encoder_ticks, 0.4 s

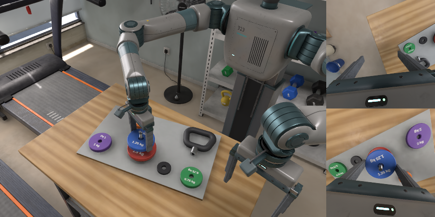R joints 88 22 -94 82 -91 85 -111, 685 -97 954, 0 0 -100, -16 -99 0, 110. L joints 104 45 -94 80 -82 97 -145, 687 356 1117, 0 0 -100, 0 -100 0, 128. Torso joints 743. Base. Camera 1069 415 1698, -52 -52 -67, -72 70 1
3055,2298,977,2976,1010,3016,782,110,3226,2559,980,2953,1117,3154,397,128,743,0,0,2048

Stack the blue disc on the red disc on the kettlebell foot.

3026,2295,966,2969,986,2990,782,100,3226,2560,980,2956,1117,3154,398,128,744,0,0,2048
